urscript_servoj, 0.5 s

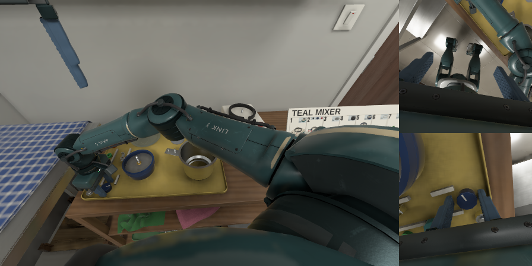R joints 86 -11 -115 48 -76 69 4, 511 81 797, -1 1 -100, -81 59 1, 44. L joints 142 18 -100 89 139 -98 70, 351 33 1225, 0 0 -100, 0 -100 0, 110. Torso joints 365. Base. Head -35 42. Camera 98 -48 1300, 61 -43 -67, -57 -82 0
servoj([1.4933, -0.1994, -2.0121, 0.8449, -1.3207, 1.2043, 0.0663]) # right
rq_move(153) # right
servoj([2.4751, 0.3148, -1.7453, 1.5524, 2.4239, -1.7167, 1.2264]) # left
rq_move(0) # left
set_torso([0.365])
set_base([0.000, 0.000, 0.0000])
set_head([-0.6095, 0.7328])

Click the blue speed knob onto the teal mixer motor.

rq_move(200) # right
set_base([0.000, 0.000, 0.0003])
